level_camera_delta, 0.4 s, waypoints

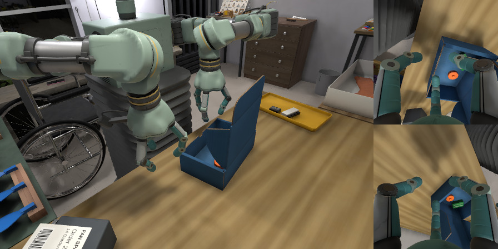R -78 339 389, 5 99 13, 42 -14 90, 58, tips 0 -37 146, 32 18 147, -32 19 146. L 57 375 628, 0 100 -1, 99 0 16, 57, tips 0 37 147, 32 -18 146, -31 -18 146. Base. Camera 485, -3 56 83, 100 5 0

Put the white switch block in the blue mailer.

R500500500500500500501t500500500i500500500m500500500 L601505594501508500501t500500500i500500500m500500500 B500500500
